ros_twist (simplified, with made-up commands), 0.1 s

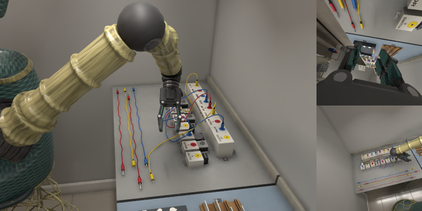R 597 -239 179, -35 -65 -67, 88 -47 0, 50. Base. Camera 175 -1055 810, 36 78 -51, 91 -42 1

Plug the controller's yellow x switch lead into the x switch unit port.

twist: {linear: {x: -0.156, y: -0.056, z: -0.123}, angular: {x: -0.63, y: 0.24, z: 0.54}}
gripper: {position: 0.050}
cmd_vel: {linear: {x: 0.000, y: 0.000}, angular: {z: 0.00}}
